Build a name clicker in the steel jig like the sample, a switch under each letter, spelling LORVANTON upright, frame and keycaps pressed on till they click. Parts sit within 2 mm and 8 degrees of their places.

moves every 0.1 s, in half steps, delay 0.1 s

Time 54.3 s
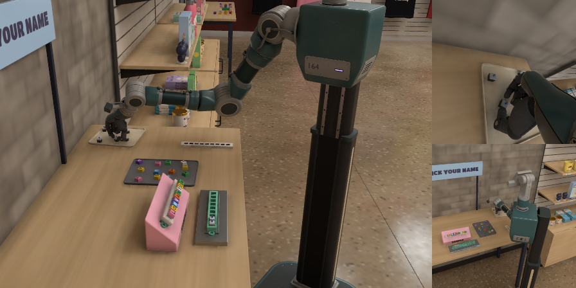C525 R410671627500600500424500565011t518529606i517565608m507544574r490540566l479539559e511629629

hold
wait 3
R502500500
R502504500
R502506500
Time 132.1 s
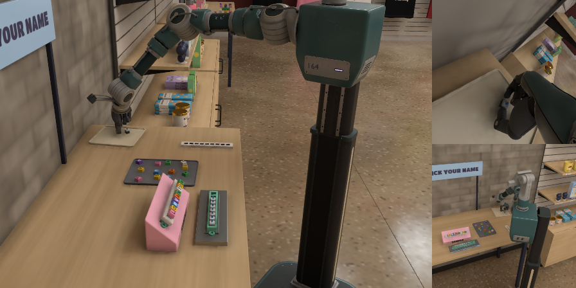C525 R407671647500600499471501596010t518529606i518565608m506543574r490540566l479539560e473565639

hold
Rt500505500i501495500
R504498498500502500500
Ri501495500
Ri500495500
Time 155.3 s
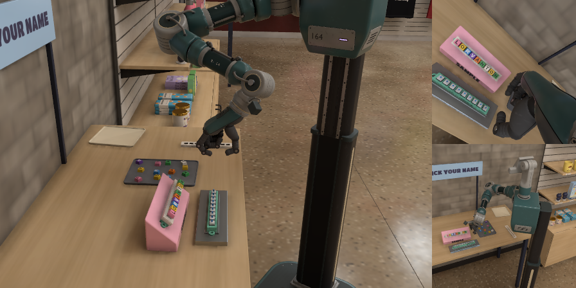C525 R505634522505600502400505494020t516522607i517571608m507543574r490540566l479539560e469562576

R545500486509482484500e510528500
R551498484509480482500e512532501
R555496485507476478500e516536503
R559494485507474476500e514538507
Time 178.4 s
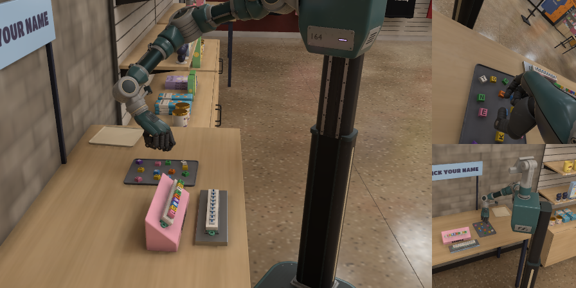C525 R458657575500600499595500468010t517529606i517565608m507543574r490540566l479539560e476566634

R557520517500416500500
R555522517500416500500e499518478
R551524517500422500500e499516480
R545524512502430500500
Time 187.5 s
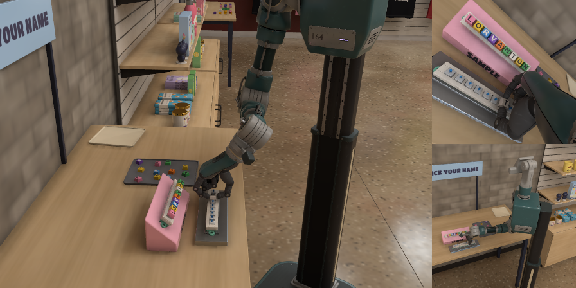C525 R500663515500600500400500502010t518529606i518564608m507545562r490542556l478541551e531621599

R505444524m500498507l501498506
R507466552i499500500m500499507r500499506
R506488588500498500500m500500506e492492586
R499500610r500500504l500500502e490482614
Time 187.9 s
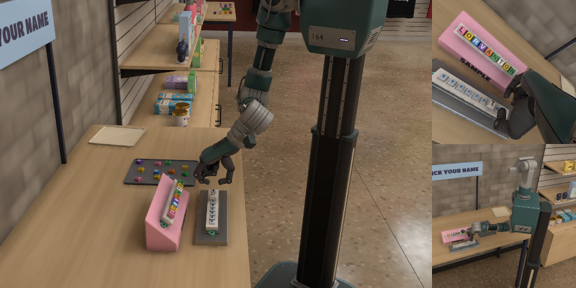C525 R501653520500600499400500502011t518528606i518565608m507543570r490541561l479539556e531621602

R488510620500498500500t500501500r500500502l500500502e488470626
R480516619502498500500r500500502
R468520615502496500500l500500502
R459524610
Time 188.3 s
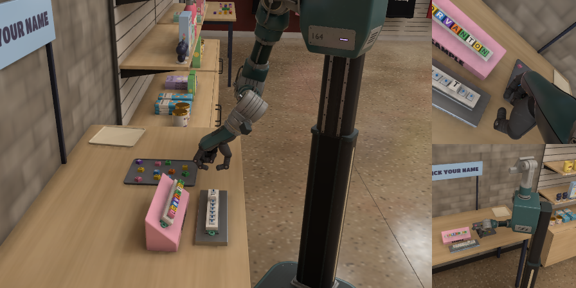C525 R498655543500600499400500501010t518529606i517565608m507543574r490540565l478539558e529615626

R447526604500498500500e475434605
R439530597500498500500e472430591
R436530585e470436573
R438532571e477448553
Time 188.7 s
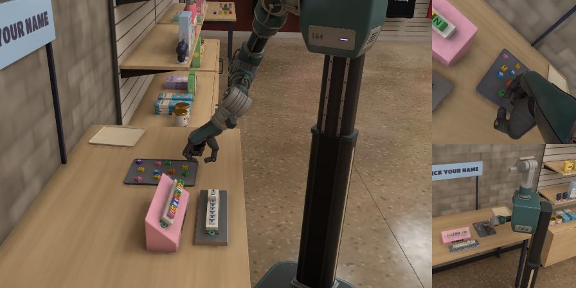C525 R488660564500600499400500498010t518529606i517565608m507543574r490540566l478539560e525603647

R451530550e482466531
R464526530
R483516515
hold
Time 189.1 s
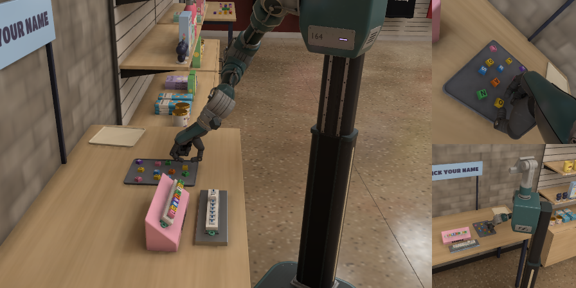C525 R478666575500600500400500498010t518529606i517565608m507543574r490540566l478539560e521595654

hold
R502500498
R502500498500498500500
hold
hold
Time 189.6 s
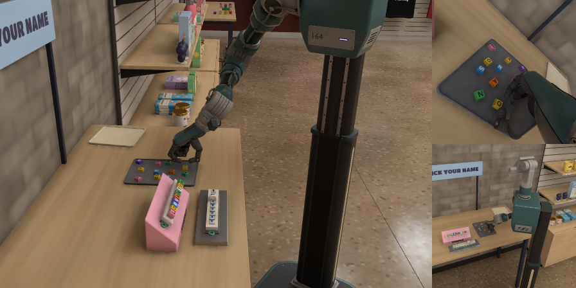C525 R477667575500600500400500498010t518529606i517565608m507543574r490540566l478539560e521595654

R500510494
R500520490
R500522492
R500516496
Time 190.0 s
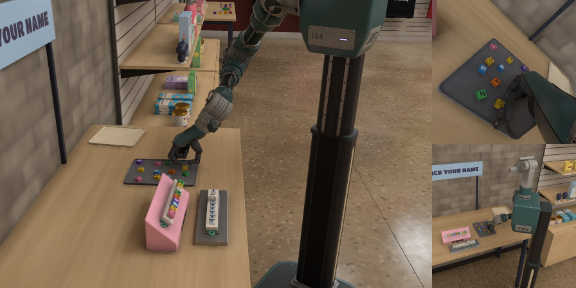C525 R477669575500600500400500497010t518529606i517565608m507543574r490540566l478539560e521596653

hold
R502504500
hold
hold
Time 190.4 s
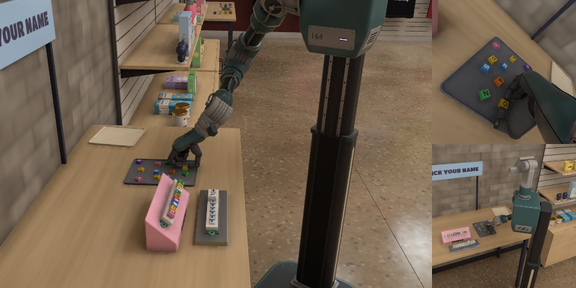C525 R477671574500600500400500497010t518529606i517565608m507543574r490540566l478539560e522597652

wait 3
R502504498
R502508498
R500512498
R500512500
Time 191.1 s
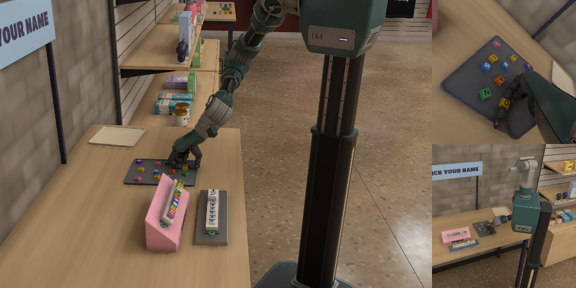C525 R477672574500600500400500497010t518529606i518565608m507543574r490540566l478539560e522598652

R502498500
hold
Ri500501501
hold
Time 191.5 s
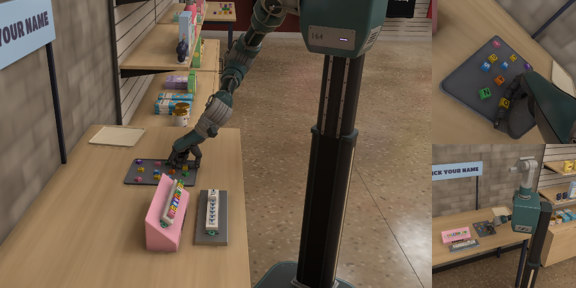C525 R476672574500600500400500497010t518529606i518564608m507543574r490540566l478539560e522598652

Ri500501500
hold
Rt499504500i500495500
R502498498500502500500t500505500
hold
Rt500500499i500498499
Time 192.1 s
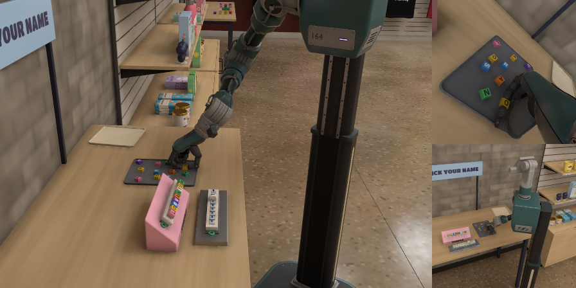C525 R477672574500600500400500498005t517532606i518562608m507543574r490540566l478539560e522598652

Rt501508495i502490494m500500498r500500498l501501498
Rt502517490i504483489m500500497r500500497
Rt503521488i505480487m500500497l501500497
Rt502521487m500500497r500500497l501500497
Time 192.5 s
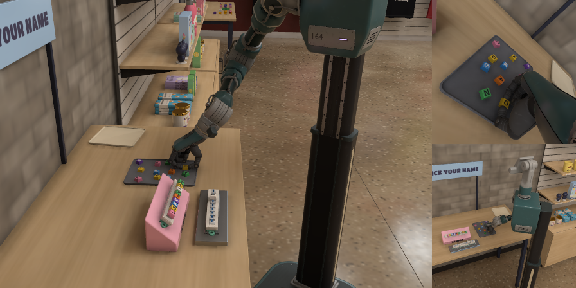C525 R477672574500600499400500498005t518532606i518561608m507543572r490540564l479540558e522598652

Rt502523486i505479486m500500497r500500497
Rm500500497r500500497l500500498
R500486500m500500497r500500497l500500498
R500456500
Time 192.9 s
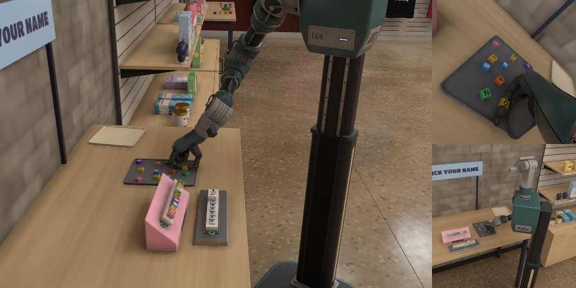C525 R477672574500600499400500498005t518532607i518561608m507543568r490540561l479540555e522598652

R508434490m500500497r500501497l500501498
R523438471
R543454446e497526470
R558464415m500501498r499501499l500501498e503552438
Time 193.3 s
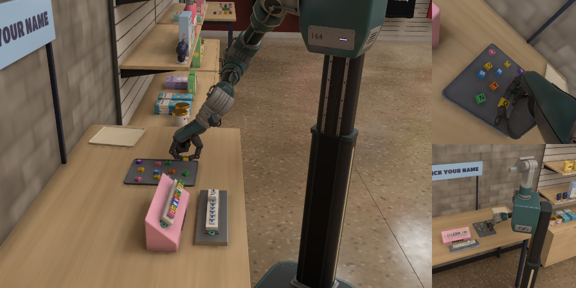C525 R478662572500600499400500498005t519532607i518561608m507543565r490541558l479540553e521596653

R565468391e510568410
R564472379e515574389
R558476375m500501500r500501499e516568377
R550482372500502500500e514558369
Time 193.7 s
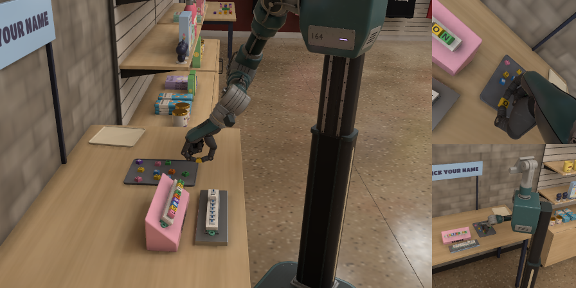C525 R490655553500600499400500498005t519532607i518561608m507544563r490541557l478541551e523609637

R542486370
R535490368
R527494365500500500500
R519500365500502500500
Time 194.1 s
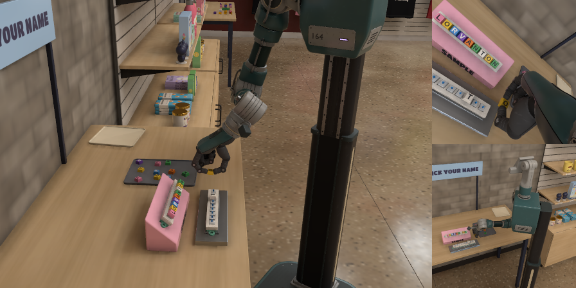C525 R499652527500600500400500499006t519532607i518560608m507545563r490542556l478541551e527619610

R512508368e506496372
R504518380e502488388
R499526404
R497534436
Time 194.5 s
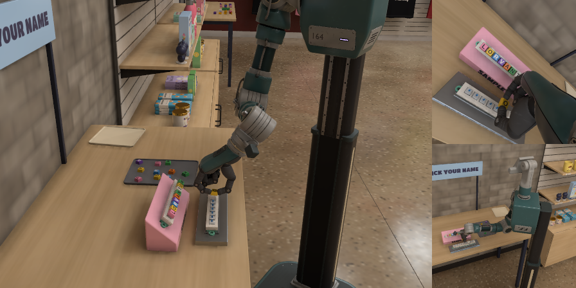C525 R501654501500600500400500500006t519532607i518560608m507545563r490542556l478541551e529619584

R498534466
R499522488
hold
hold
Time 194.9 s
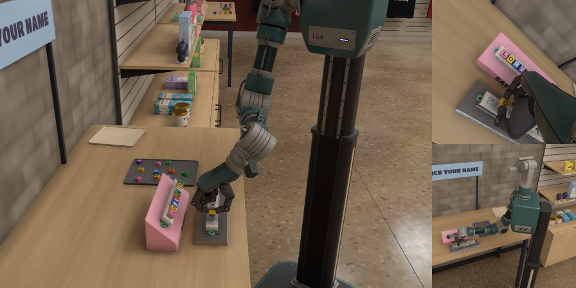C525 R500660491500600500400500500006t519532607i518560608m507545563r490542556l478541551e530617575

R502502502t501523484i504479487r500501500
R502504500498502498500
R502506500
R504508500
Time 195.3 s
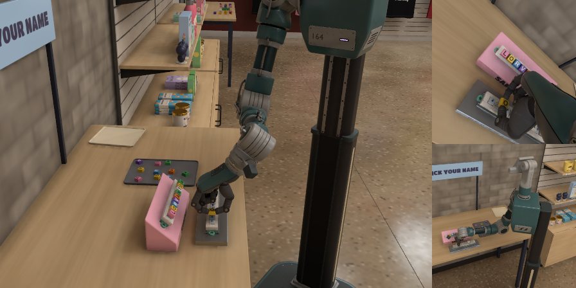C525 R500660491501600500400501500005t518533607i519561609m507545563r490543556l478541551e530617575

R504510502i504478484
R504510502
R502510500
R502510500
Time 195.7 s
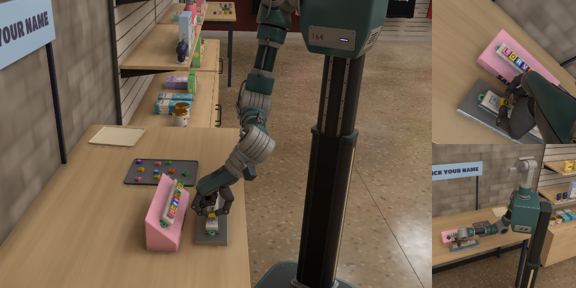C525 R500662491502600499400502501005t517533606i518561609m507545563r490543556l478541551e530617576

R502512502
R502514502
R502514502
hold
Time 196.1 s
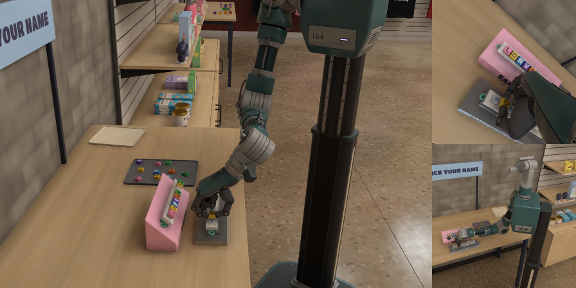C525 R500663491501600499400501501005t517533606i518561609m507545563r490543556l478541551e530617576

hold
R502516502
R502518504t503522486
hold
hold
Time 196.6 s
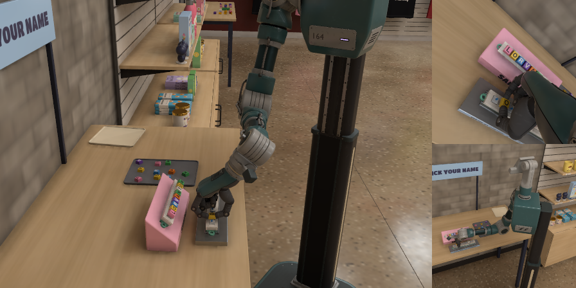C525 R500663491501600498400501501005t516533606i518562608m507545563r490543556l478541551e530617575

R502510504t503520488i504479487
R502504504t501510495i502490495
R502500502t499500500i499500500
R502498502t499499500i499501500
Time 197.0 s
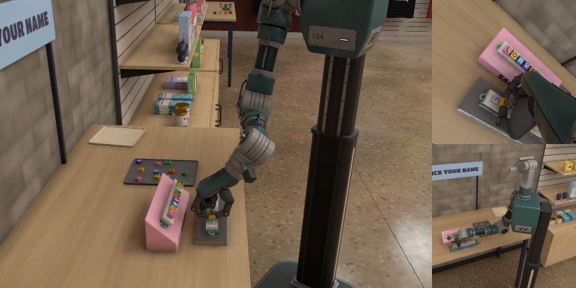C525 R500663491501600499400501501006t517533606i518561608m507545563r490543556l478541551e530617576

R504496502t500498500i500502500
R504492502t500497501i499503500
R502480502t500497501i499503500
R504468504500498500500t501498500i500502500m500499504r500499502l500500502
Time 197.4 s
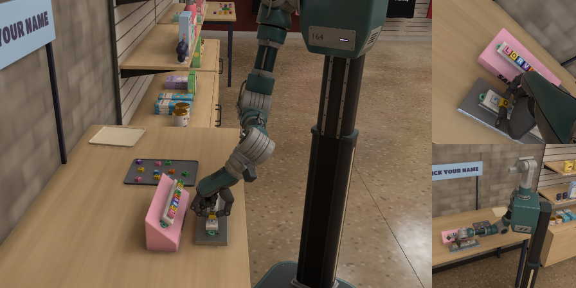C525 R500662491502600499400502501009t516530607i518564608m507545563r490543556l478541551e531617576

R515466525500492500500m500500506r500498506l500499503
R528474551500486502500m500500506r500499505l501498506e491512560
R536484588500476502500m499500506r500499503l500499504e485514601
R535492612502468500500m499499505r500500502l500500503
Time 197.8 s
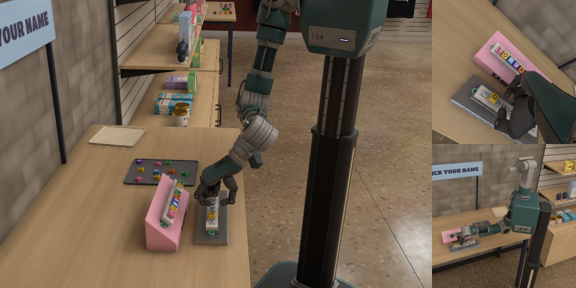C525 R503656498501600499400501494011t517529606i518565608m507545569r490541561l479540555e530619581

R526500625502460500500r500500502l500500502
R514506629500458500500r500500502
R496510628500458500500m500500501r500500502l500500502e444454665
R478512625500458500500r500500502e428428661
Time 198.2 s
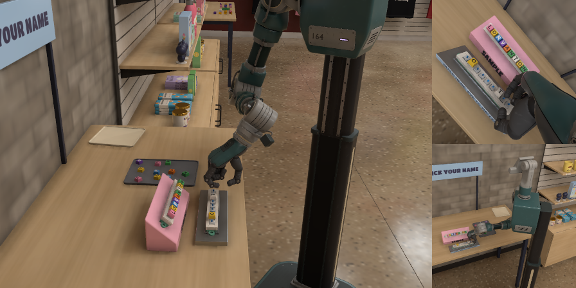C525 R507657523501600499405500468011t517529606i518565608m506544573r490541564l478540558e525618610

R458514620502456500500l501500501
R446518613500456500500r500499501
R431520605500458500500r500499501
R421520594500460500500l500499500e408356580
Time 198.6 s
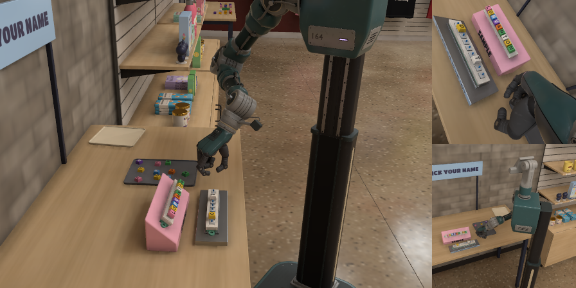C525 R498660546500600500419500441011t517529606i518565608m506544574r490541565l479540559e510601640

R416520578500466500500e418368548
R419522562500472500500e435394525
R434524543500480500500
R453520526500486500500
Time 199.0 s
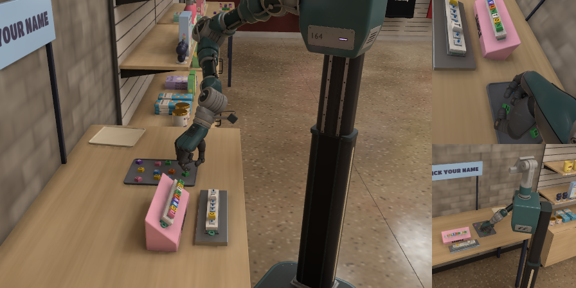C525 R482664561500600500435500424011t517529606i518565608m506544574r490540566l479539559e494576652

R477512513
hold
R502500500
hold
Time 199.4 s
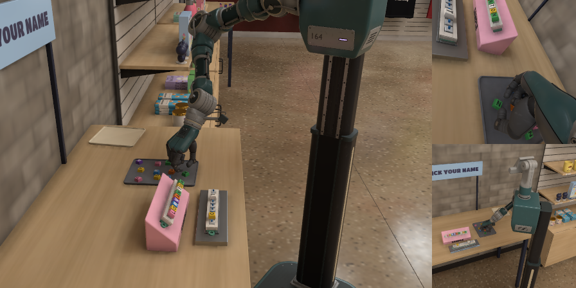C525 R477667564500600500438500422011t517529606i518565608m506544574r490540566l479539559e491571652

hold
hold
R506514496
R508524492
R508528494
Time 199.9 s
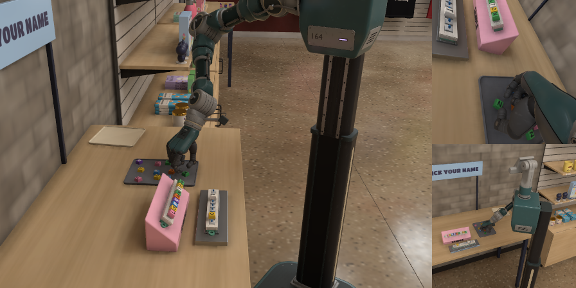C525 R477668563500600500438500422011t517529606i518565608m506544574r490540566l479539559e491572652

R504518496
R502512500
hold
hold
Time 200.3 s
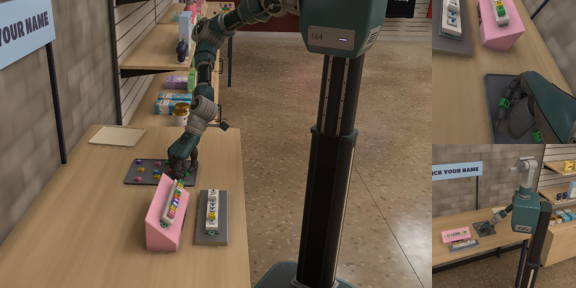C525 R478672563500600500438500422011t517529606i518565608m506544574r490540566l479539559e494577651

hold
Rt500505500i500495500
hold
R502500500500502500500i500495500
Rt501500500i500499500
Rt501506496i502492495m500500499r500500499l500500499
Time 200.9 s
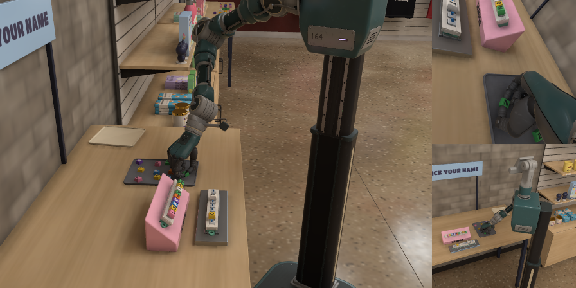C525 R478672563500600500438500422005t517532607i518562608m506544574r490540566l479539559e494577651

Rt502514491i503484490m500500497r500500497l501500498
Rt502521487i504479486l501501497
Ri502480487m500500497r500500497
Rt502522487i500479486m500500497r500500497l501500497
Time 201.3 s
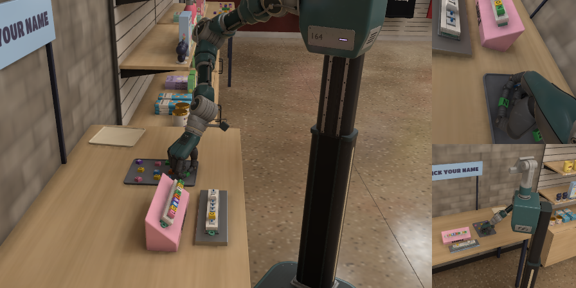C525 R478672563500600500437500422005t518532606i523560608m506544571r490540564l479539557e494577651

R502496500m500500497r500500497l500500498
R502480500500498500500m500500497r500500497l500500498
R504462496500500500500m500500497r500500497l500500498
R519448485500512502500
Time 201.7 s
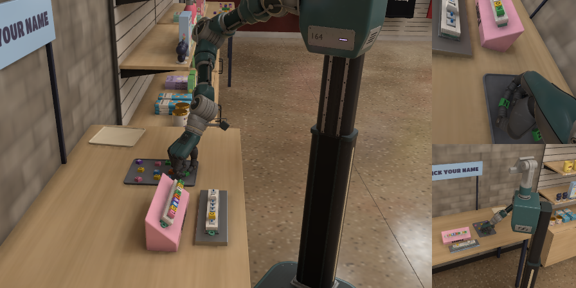C525 R478671563500600500437500422005t517532607i518561608m506544568r490540560l479540554e493576651

R540448468500530502500t503522485m500500497r500501498l500501498
R565452443500552500500e555590481
R580458420500568500500e587644444
R585468398500574500500m500501498r499501499l500501499e607672399
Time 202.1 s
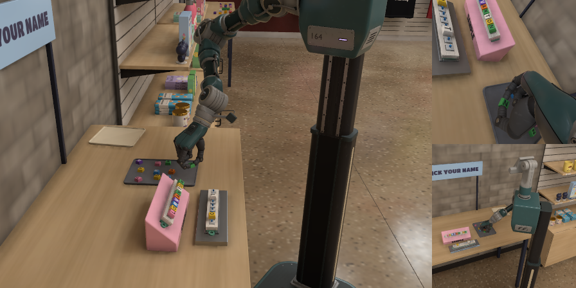C525 R484661557500600500424499435005t518532607i518561608m506544564r490540558l479540552e497581651

R580478386500572500500e613664357
R562490375500564500500e600632331
R544500372502556500500r500502499e581592322
R524510377502540500500e554554338
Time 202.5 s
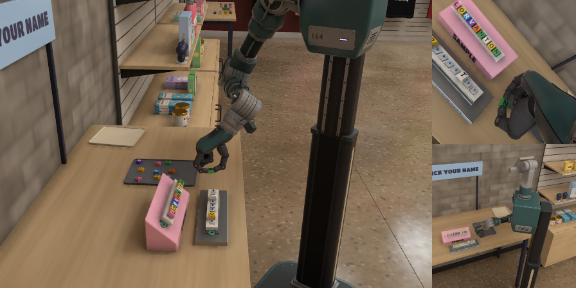C525 R499656536500600499402500478005t518533607i518561608m506545562r490541557l478541551e518612626

R508516388500526500500e533526365
R494518416500514502500e515510405
R491514441e503502436
R495508470500502500500
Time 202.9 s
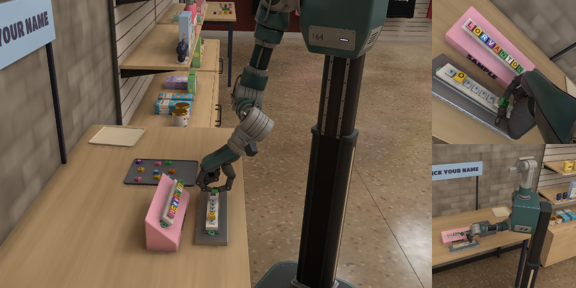C525 R501659514500600500400500500005t518533607i518561608m506545562r490543556l478541551e527620598

R501502488
hold
R502498502498500502500
hold
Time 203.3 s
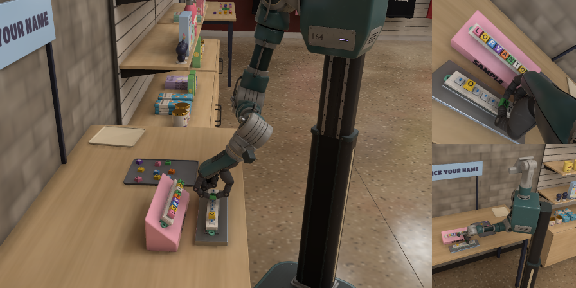C525 R500660510501600500400501501005t518533607i518561608m506545562r490543556l478541551e527619594

hold
R502502500
R502506502
R502508502500498500500
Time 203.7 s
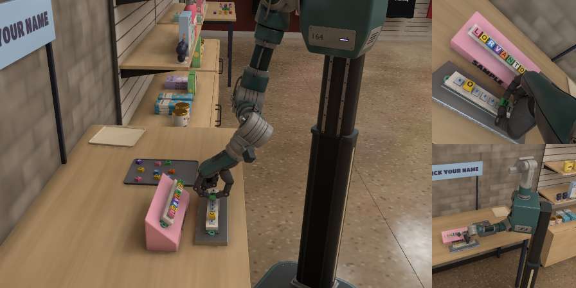C525 R500660510500600499400500501005t518533607i518561608m506545562r490543556l478541551e527620594

R504508502
R504508500
R504510500
R502510500
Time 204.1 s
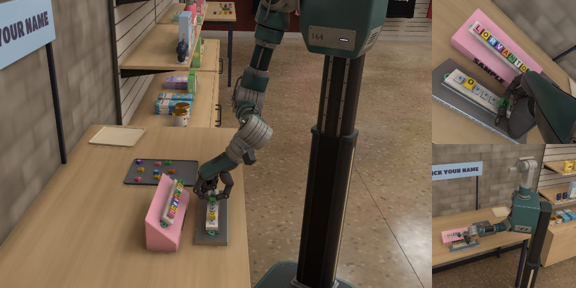C525 R500662511500600499400500500005t518533607i518561608m506545562r490543556l478541551e527620595

R502512500
R502514502
R502518502
hold
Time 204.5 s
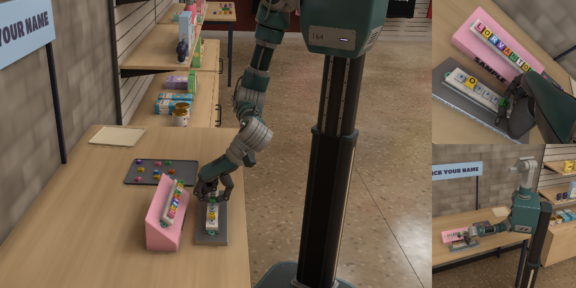C525 R500663510500600499400500500005t518533607i518561608m506545562r490543556l478541551e527620595

hold
hold
R502510502t501512494i502488494
R502506502t500501500i500499500
R502502502t500499500i500501500
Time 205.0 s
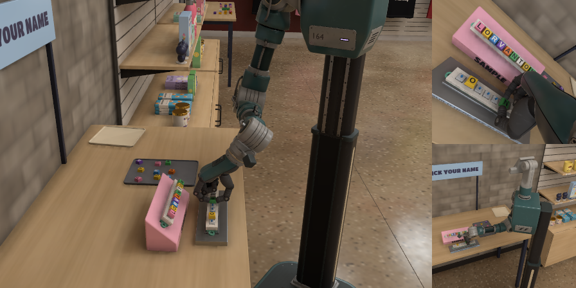C525 R500663510500600499400500500005t518533606i518561608m506545562r490543556l478541551e527620595

R502500502t500498500i500502500
R502496502t500497500i500503500
R502492502t500497500i500503500
R502480500m500500501r500500501l500500501
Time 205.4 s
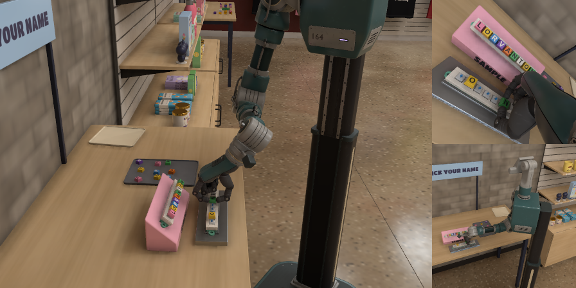C525 R500663511500600499400500500009t518530606i518563608m506545562r490543556l478541551e527620595

R504470504500502500500t499499500i499501500m500499506r500497503l500500503
R513468529500506500500t499500500m500500507r500498506l500499503
R519476559500514500500m500500506r500499504l501498505e508502544
R507484596500534500500m500500506r500500503l500499503e515502561
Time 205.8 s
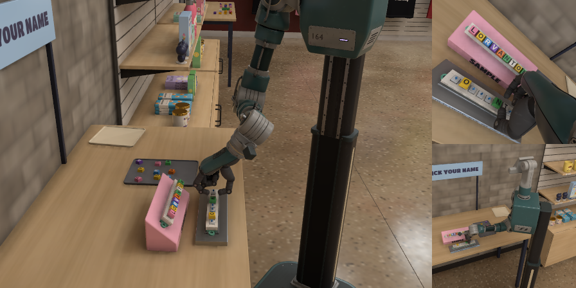C525 R501658514500600499400500502011t518529606i517565608m506544568r490541560l478541554e528620596

R482488615500554502500r500500502l500500503
R454494620502572502500m500500502r500500502l500500502
R434498613502582502500m500500502r500500502
R419504602502588502500r500500502l501500501
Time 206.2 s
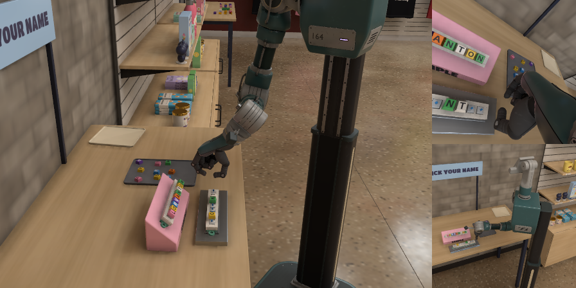C525 R496656536500600499408500540011t518529606i517565608m506544573r490541563l478540558e532620607

R411506594502590502500r500500502l501500501e530508469
R406508587502590500500e539510434
R404510585502590500500l500499501e533506407
R402512583504590500500e501496394
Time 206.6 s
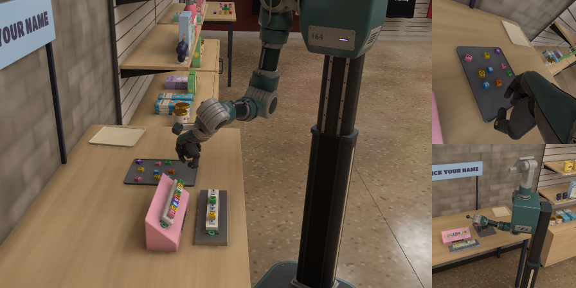C525 R478657555500600500448500585011t518529606i517565608m506544574r490541565l479540559e538622603

R398516579504590502500e461486394
R396518575504590502500e425476402
R396520573502588500500e396464421
R403520567502582500500
